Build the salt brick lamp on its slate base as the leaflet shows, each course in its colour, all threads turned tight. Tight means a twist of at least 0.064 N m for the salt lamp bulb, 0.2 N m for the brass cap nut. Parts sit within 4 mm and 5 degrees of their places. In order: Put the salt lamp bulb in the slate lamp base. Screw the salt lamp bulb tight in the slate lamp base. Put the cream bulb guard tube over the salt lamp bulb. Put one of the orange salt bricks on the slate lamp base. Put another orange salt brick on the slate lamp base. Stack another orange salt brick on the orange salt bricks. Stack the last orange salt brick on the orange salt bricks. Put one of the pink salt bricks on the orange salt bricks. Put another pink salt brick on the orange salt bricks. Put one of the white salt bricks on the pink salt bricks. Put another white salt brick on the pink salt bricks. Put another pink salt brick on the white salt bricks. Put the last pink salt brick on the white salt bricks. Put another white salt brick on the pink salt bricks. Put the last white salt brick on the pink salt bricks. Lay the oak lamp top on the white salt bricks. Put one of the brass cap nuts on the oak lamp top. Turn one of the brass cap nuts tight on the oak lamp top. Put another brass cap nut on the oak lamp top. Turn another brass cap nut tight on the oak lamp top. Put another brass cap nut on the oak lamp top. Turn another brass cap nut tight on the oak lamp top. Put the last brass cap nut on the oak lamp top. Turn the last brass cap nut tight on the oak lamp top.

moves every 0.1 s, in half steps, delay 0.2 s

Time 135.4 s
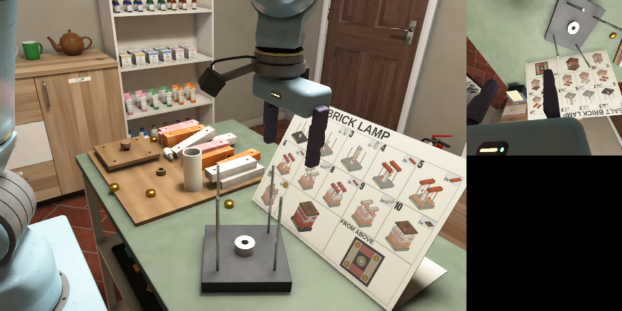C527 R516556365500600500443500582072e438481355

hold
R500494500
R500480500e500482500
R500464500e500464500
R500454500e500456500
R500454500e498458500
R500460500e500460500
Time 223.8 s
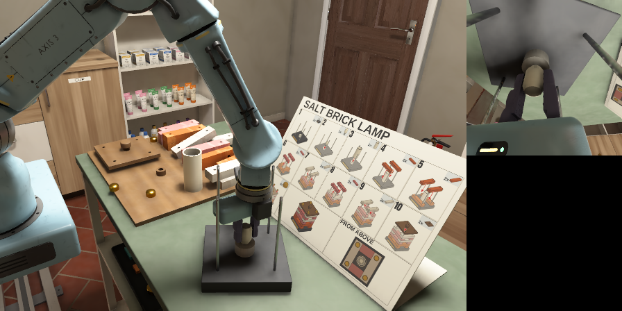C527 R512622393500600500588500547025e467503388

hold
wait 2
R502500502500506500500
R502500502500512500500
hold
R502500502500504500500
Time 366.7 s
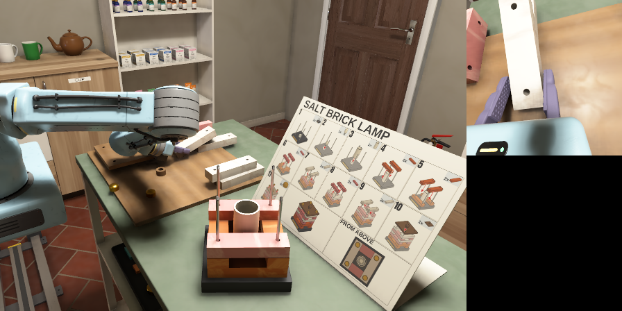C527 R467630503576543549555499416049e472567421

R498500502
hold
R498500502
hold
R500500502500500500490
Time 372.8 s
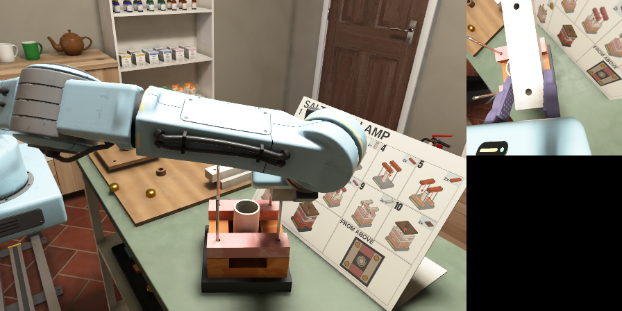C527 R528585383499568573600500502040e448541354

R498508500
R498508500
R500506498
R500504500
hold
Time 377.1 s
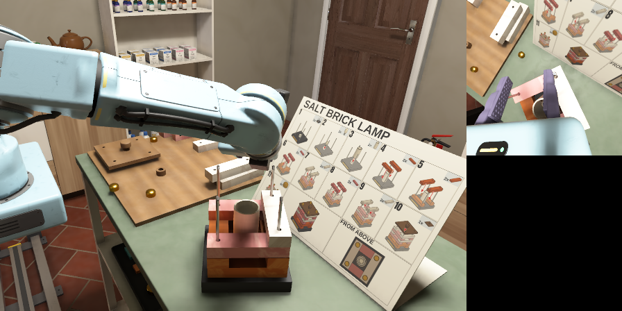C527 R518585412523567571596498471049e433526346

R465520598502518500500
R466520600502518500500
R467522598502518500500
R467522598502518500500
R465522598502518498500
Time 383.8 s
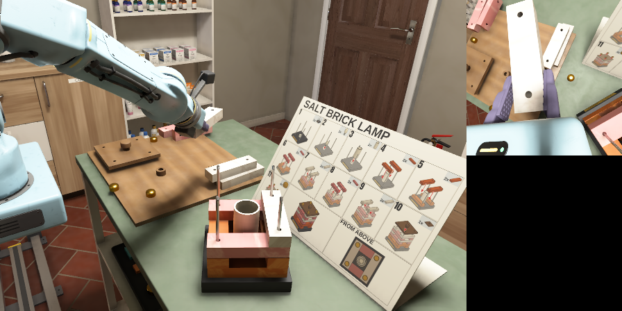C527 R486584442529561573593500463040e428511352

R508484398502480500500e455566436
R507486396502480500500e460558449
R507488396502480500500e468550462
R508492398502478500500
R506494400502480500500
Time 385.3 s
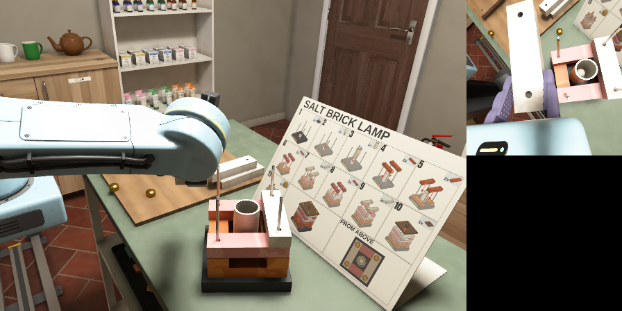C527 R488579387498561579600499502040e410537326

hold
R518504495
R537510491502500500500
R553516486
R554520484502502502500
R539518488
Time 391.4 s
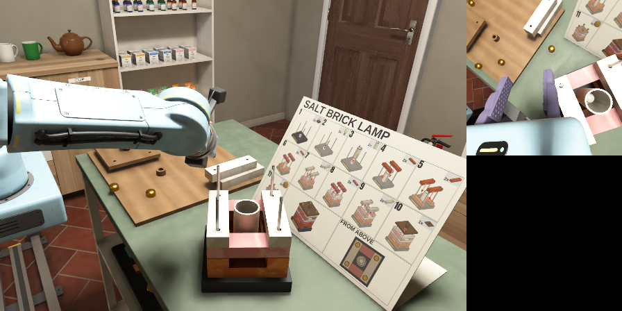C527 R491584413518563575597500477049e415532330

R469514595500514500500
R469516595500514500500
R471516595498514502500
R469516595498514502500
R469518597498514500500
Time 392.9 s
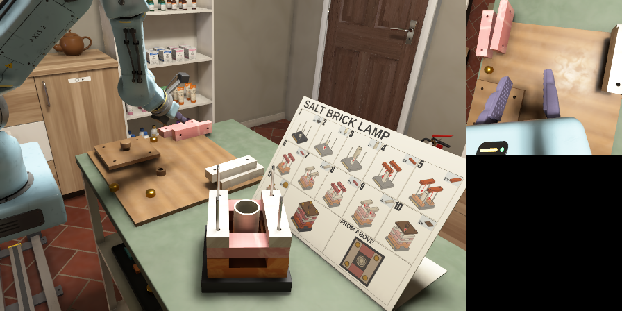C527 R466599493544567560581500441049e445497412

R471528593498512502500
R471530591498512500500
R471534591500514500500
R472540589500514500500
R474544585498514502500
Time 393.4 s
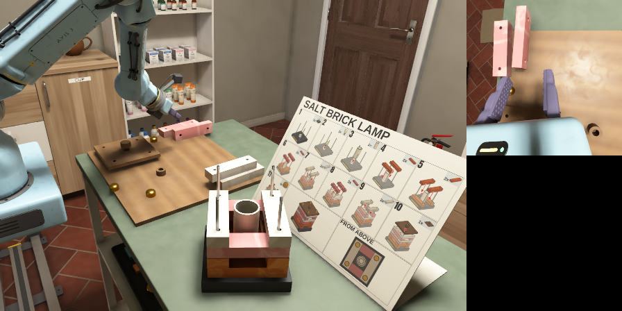C527 R458607519550568553573500432049e445503443

R475546580498514502500
R476548572500512500500
R482540555500508500500
R487528538500506500500
R495514519
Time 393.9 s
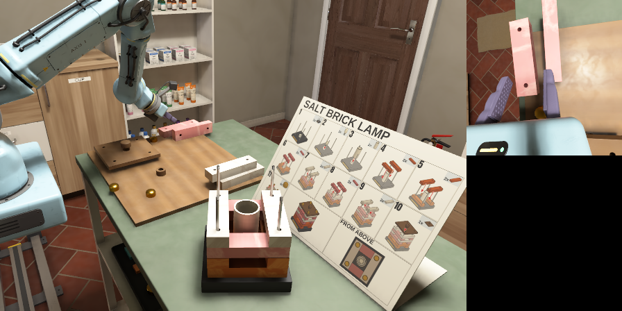C527 R451620540556569546564500423049e440517469

hold
hold
hold
R498512502
R498526500
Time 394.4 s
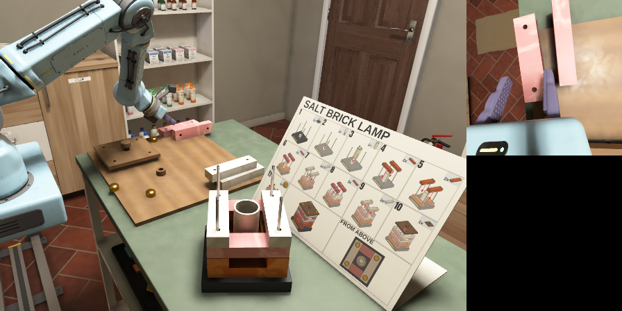C527 R450622544557569545562500422049e439521475

R498538500
R498540498500500502500
R500532498
R502520500
R500510500
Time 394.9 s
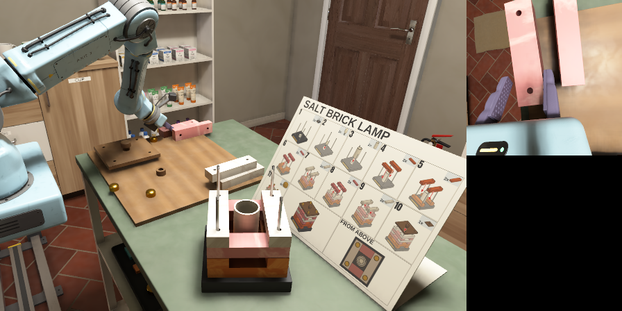C527 R449631544556570545562500422049e440527477

hold
R500500500
hold
R500500500500500500484
R498500500
R496502503
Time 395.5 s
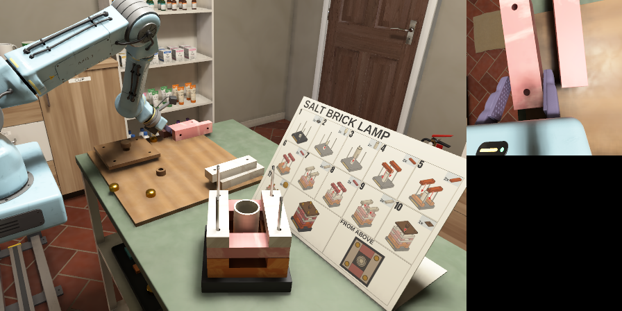C527 R449633544556569545562500422049e441530478

hold
R498502502
R498502502
R498502502498502500490
hold
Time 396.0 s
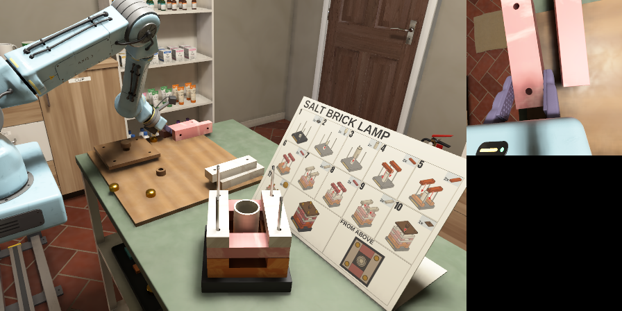C527 R449633544556569545562501422040e441530478

hold
R500502500500498500500
hold
hold
R500492500
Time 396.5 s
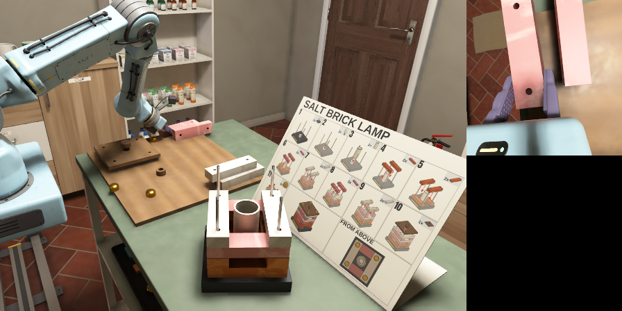C527 R449633544556570545562500421040e441530479

R500478500
R500456500500502498500
R502440498502504498500
R503424492502506500500e484438474
R508412483502508500500e481428464
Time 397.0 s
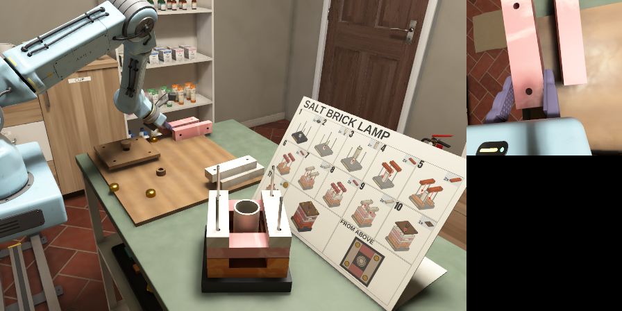C527 R448626544557570544561500421040e438522477

R514408472500510500500e476422457
R516414459500512500500
R524420444502512498500
R529428433502512498500
R536442424500512500500
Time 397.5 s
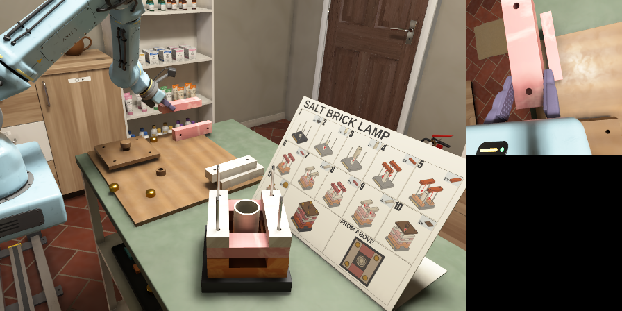C527 R451605538560570539555500417040e433506468

R537452418500512500500e488450431
R540460412500512498500e490458431
R540466410500512498500
R539470408500512500500
R541472405500512500500
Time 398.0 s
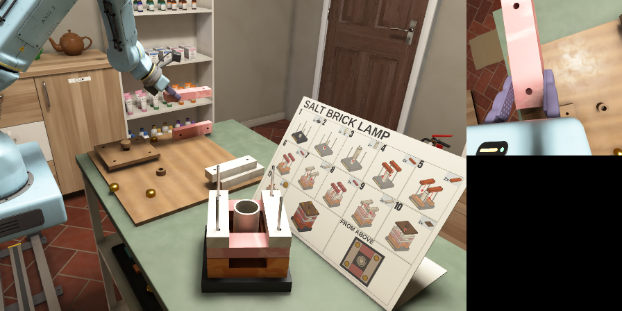C527 R461590517564570533546500411040e428490449

R541476405502512500500
R541480407502512498500
R541482407500512498500e488482443
R541482407500512500500e488484443
R541482405500514500500e484484446
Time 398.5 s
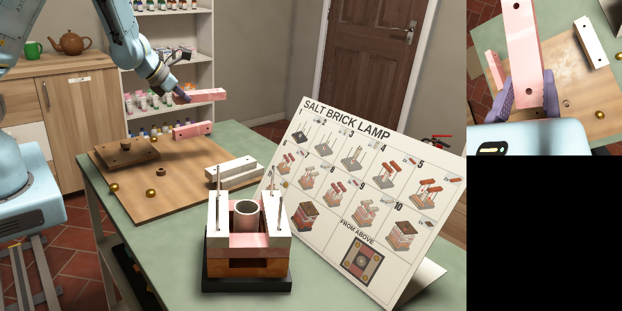C527 R472583491567570526536500407040e423481432

R541484405500512498500e485488450
R539488408502512498500
R541486405502512498500
R541486405500512500500
R543488405500512500500
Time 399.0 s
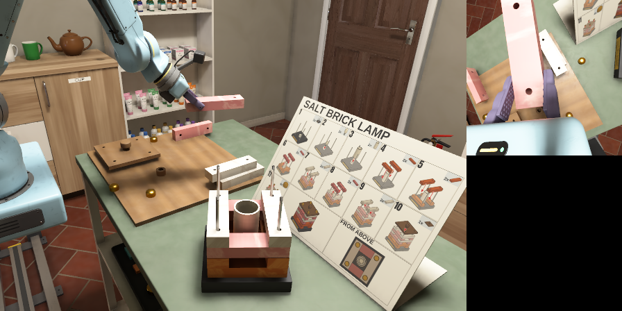C527 R484579465570570518525500403040e419477418

R543490405500512498500
R541490403500512498500
R539492406502512498500
R539494408502512498500
R538500412500512498500
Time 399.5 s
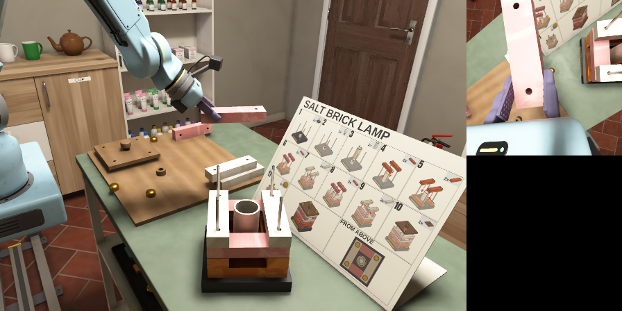C527 R495577438571570509514499401040e416476406

R535504422500510498500
R528508439500508500500
R518510459500506500500
R507506481
R501500494
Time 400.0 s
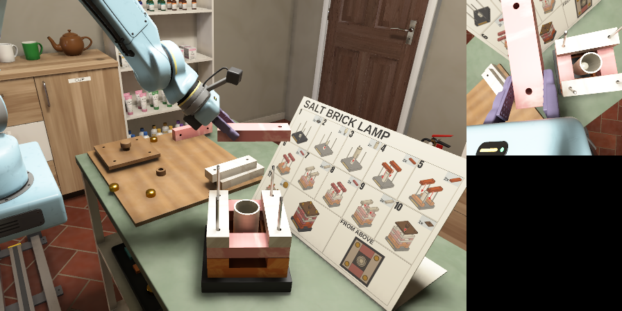C527 R505578416572570502504500400040e419479396

hold
hold
hold
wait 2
R492504483502500498500
R483510464
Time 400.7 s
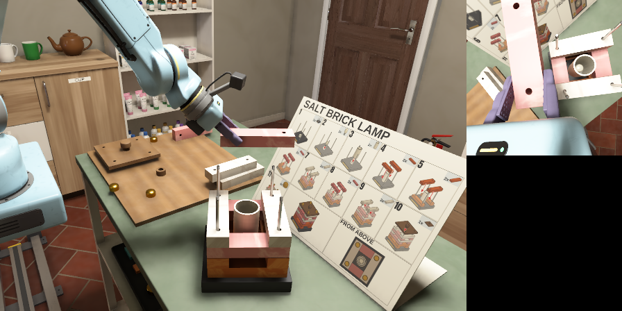C527 R506578413572570501503499400040e420479395

R477516451502500498500
R477520449
R482518462502500498500
R491512479
R497506494
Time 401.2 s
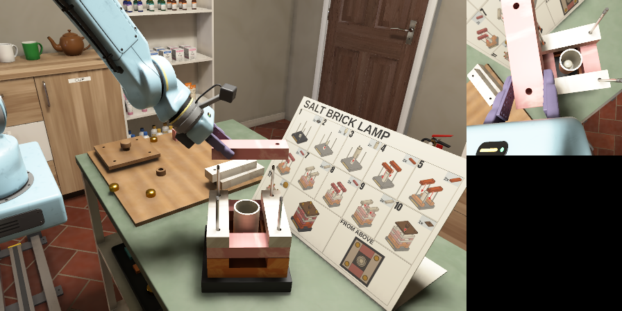C527 R502582403573569502503500400040e418481385

hold
hold
hold
R500500500
R500504498
R500508500
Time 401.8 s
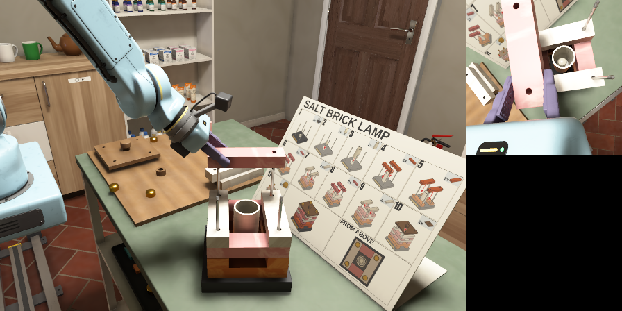C527 R500584401573569502503501400040e418483381

R500508500
R500508500
R500508500
R500506500
hold
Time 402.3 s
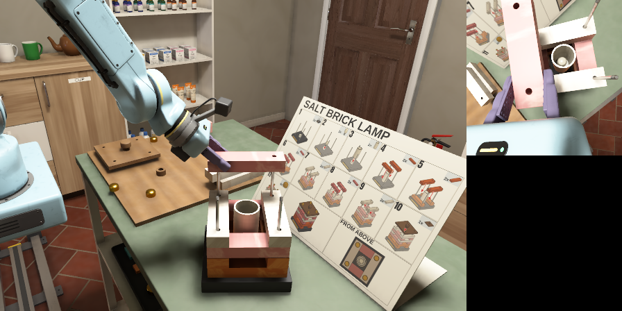C527 R500586400573569502503501400040e419484380

hold
hold
R498512500
R498528500
R500546500500498500500
R500554500500498502500
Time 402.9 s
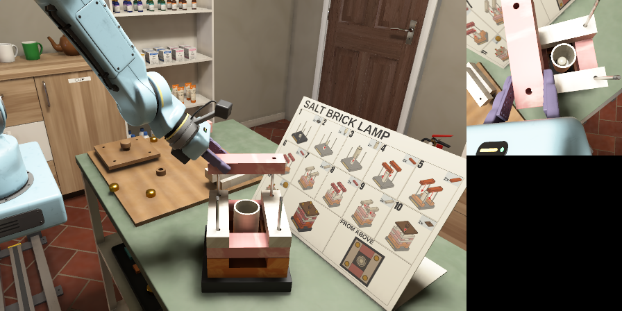C527 R500588401573568502502501400040e421486379

R500548500
R500538500
R498522500
R498510500
R500502502
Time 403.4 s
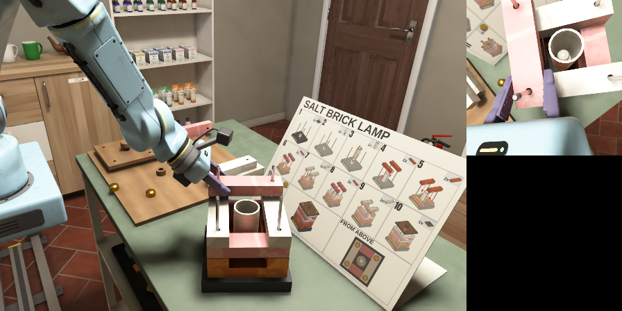C527 R500601400572569503503500400040e430495373

hold
hold
hold
R498502500
R498506500
R500498500
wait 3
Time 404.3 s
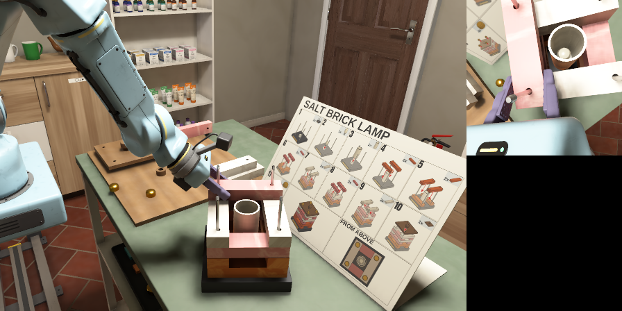C527 R500603401572569503503501400040e431497372

hold
hold
R500500498500500500510
R500500498500500500509
hold
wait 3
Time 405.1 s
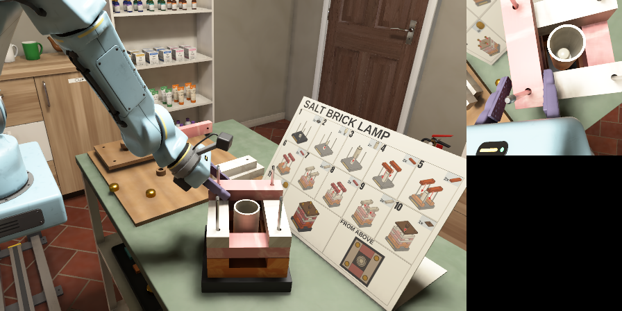C527 R500603400572569503503501400049e431497372

hold
R492488499
R482474499
R473458498
R471450496
R475458497
R482468499
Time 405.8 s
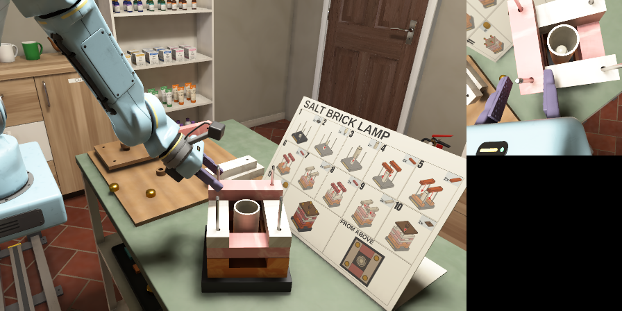C527 R496596400572569503503501400049e425492373

R490484499
hold
hold
hold
R498492516500498502486
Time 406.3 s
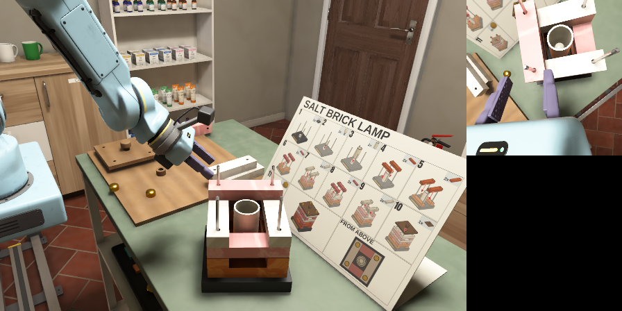C527 R493590400572569503503501400049e418485376

R493486537498496502500
R489486562499494504500
R485490581499492506500
R481496594497488507500
R480502600497488507500
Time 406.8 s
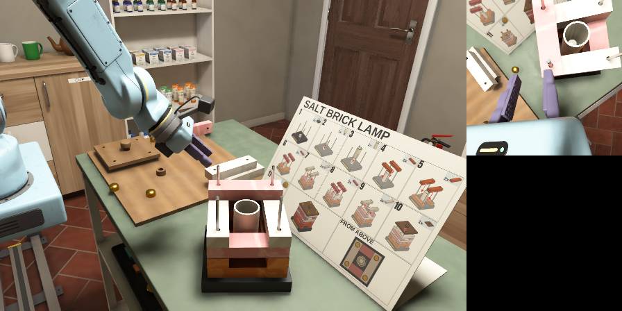C527 R491588410570571505507500400035e418482382

R480506602499488506500
R481510606499488506500
R480512602497488507500
R480512602497488507500
R480514604499488506500
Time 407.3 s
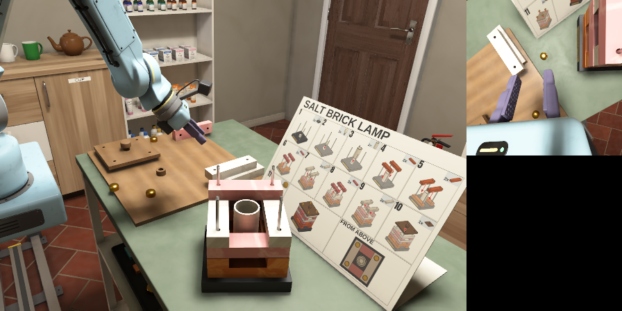C527 R486589438565575511518499402035e422480400

R480516604499488506500
R480516602499488504500
R480516604499488504500
R480518602499488506500
R480520602497488507500
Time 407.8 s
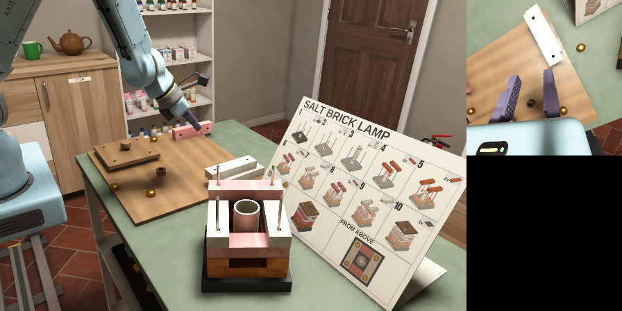C527 R480593467559579517530498404035e428482419

R480522600497488507500e517526564
R480524602499488506500e519530562
R480526600499488506500e517534564
R480528600499488506500e515536565
R480532600499488506500e515540565
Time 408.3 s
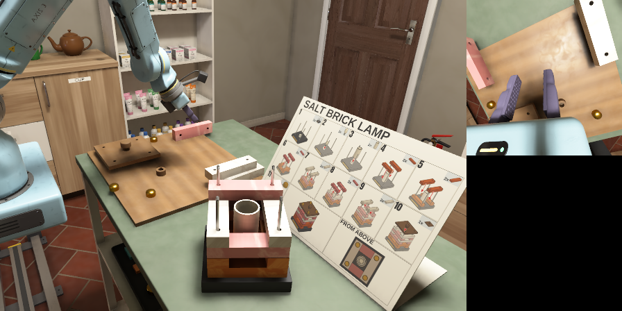C527 R474600495552583521540498408035e433489437

R482534600499488506500e513544565
R482536598499488506500e513548563
R481540594499488506500e515554561
R482542589499488506500e514556557
R483542581499490504500e512556553
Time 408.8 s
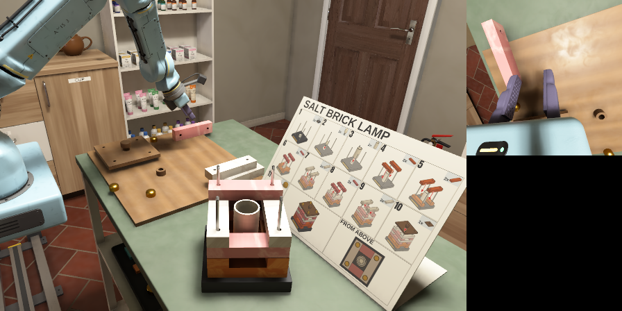C527 R468611525543587525551499414035e438504459

R485534563499492504500
R490526544499494504500
R497512521
R499504508
hold
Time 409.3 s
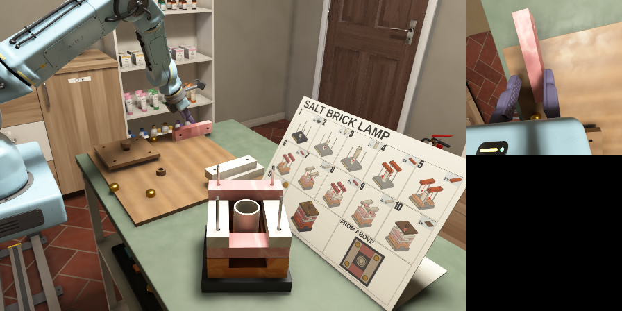C527 R465619540538589526557500418035e440514468

hold
R502512500
R504526501
R505538505
R503540506
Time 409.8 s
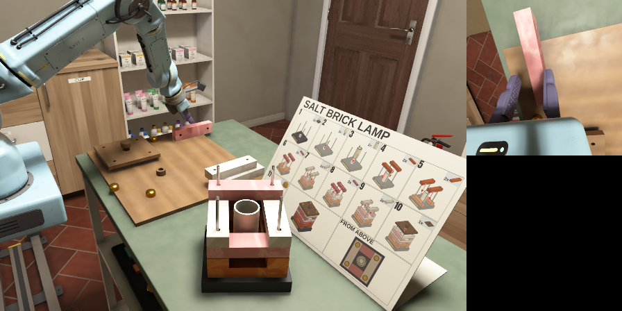C527 R465621540538589526557500418035e440516469

R500534502
R500524500
hold
R500502500
hold
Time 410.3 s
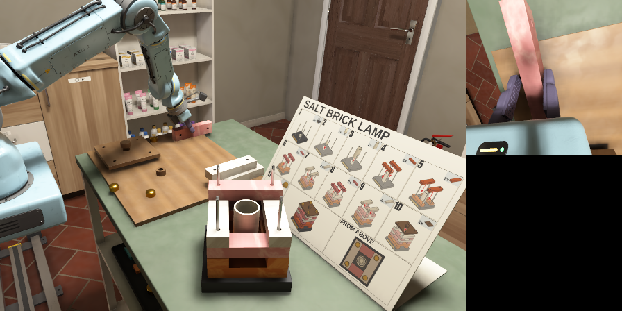C527 R466629541538589526557500418035e441522473

hold
R500500502502500500483
R498500502
R498500502
R498500502
hold
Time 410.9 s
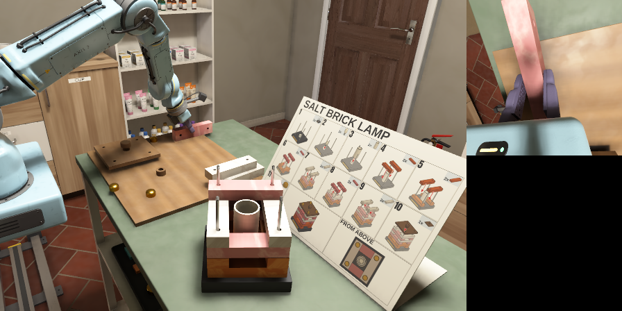C527 R466629541538588527557501418025e441522473

R498500502500498500500
R498500502500498500490
R500500500
Re506504497
hold
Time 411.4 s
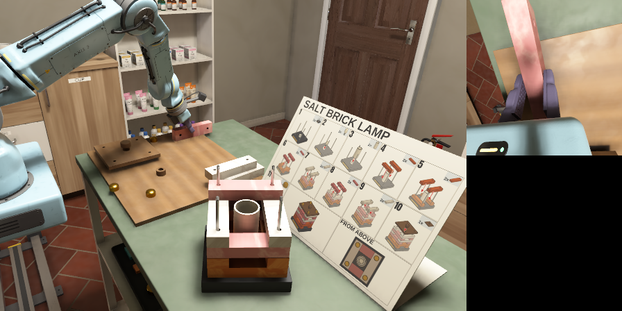C527 R466629542538588527557500418025e441522473

hold
hold
R500496500
R500492498504500501500
R497490496511500507500
R497490492516500512500
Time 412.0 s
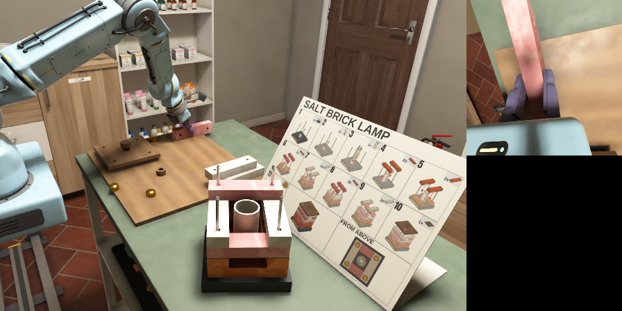C527 R466629542538588527557500418024e442523473

R497494490521498517500
R496498488527498520500
R494502487529498522500
R494504487529496522500
R494504489529496520500
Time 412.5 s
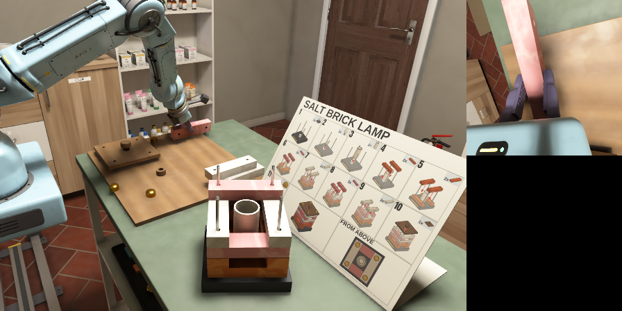C527 R465628539525586544556524421024e452524459

R494504487529498520500
R494502487529498522500
R494502489529498522500
R494504489529498522500
R496506486529498522500
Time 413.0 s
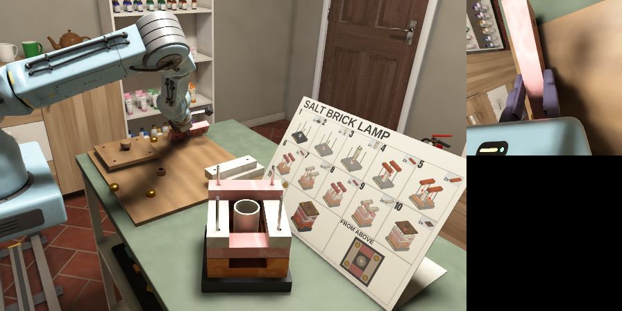C527 R463629536508574566550555433024e467542435

R496504486529496520500
R496504488527498518500
R497502490522498515500
R497502492516498512500
hold
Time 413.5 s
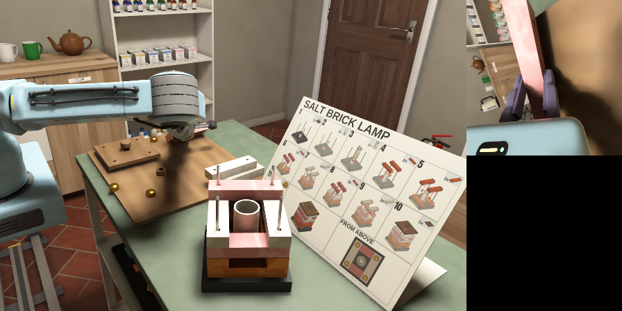C527 R462630533495557582540576449024e472562419

R500500500502500502500
hold
hold
R500500500
R500504500
R500508498
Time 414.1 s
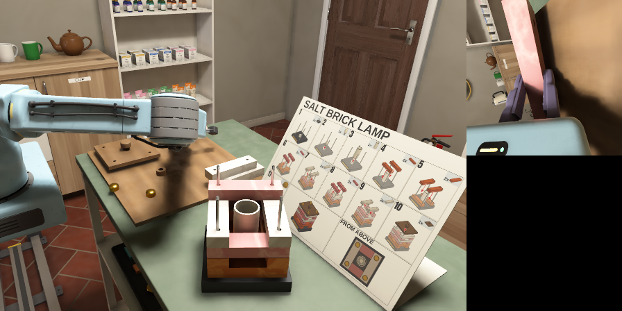C527 R462631532491551586536582455024e472568414

R500510498
R500498500
hold
hold
hold
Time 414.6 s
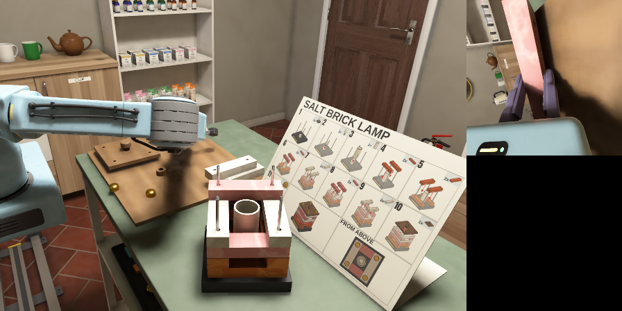C527 R462632532491550586535582456024e472569414

hold
hold
R500500500500500500510
hold
hold
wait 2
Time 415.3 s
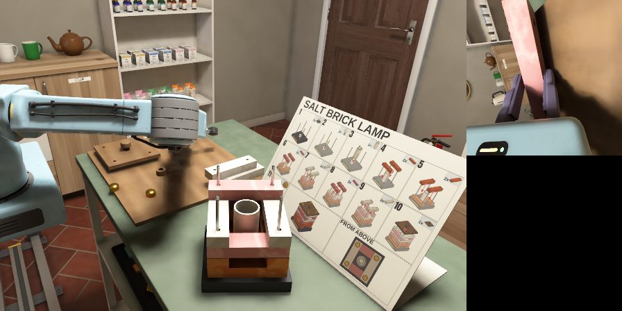C527 R462632532491551586536582455033e472568415

hold
R499498496
R501496494
R501494492
R501494492
R501492490
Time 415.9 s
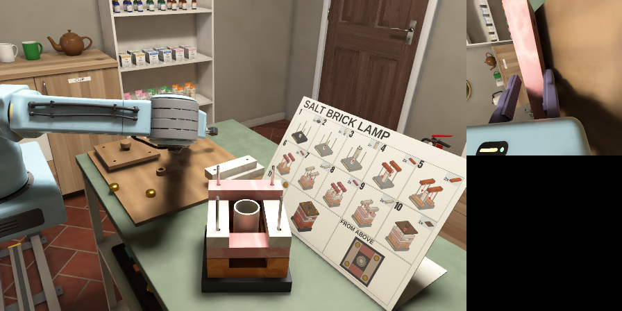C527 R462631531491551586536582455035e472568414

R500490488
R500488486
R502484486
R502472484
R501462480
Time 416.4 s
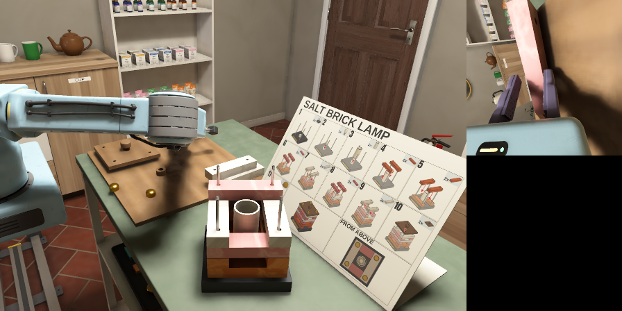C527 R462629528491551586536582455035e472566411

R501460480
R500466484
R501480492
hold
hold
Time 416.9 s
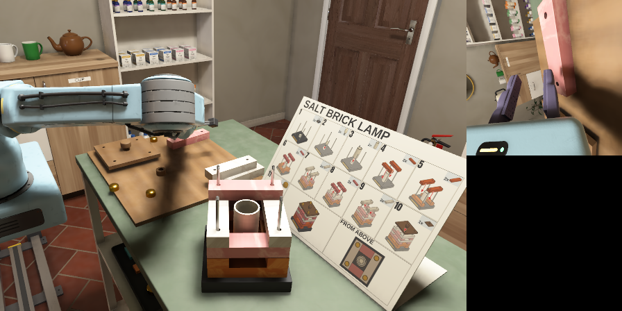C527 R463620523491551586536582455035e471557406

hold
R500502500497502494514
R500502500492506489500
R498504500488508484500
R498504500485508478500
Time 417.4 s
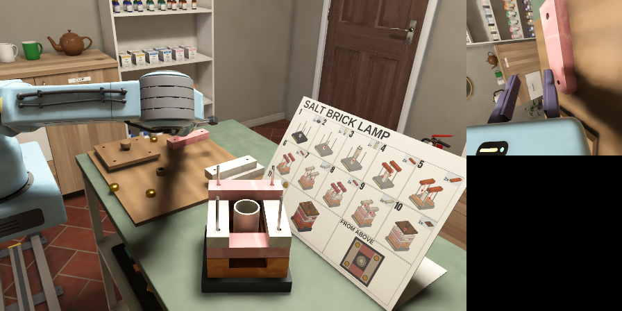C527 R463619523494552585538580453040e471555406

R498504500482508472500
R498504500482508470500
R500506500482508470500
R500506498482508470500
R500504498482508470500
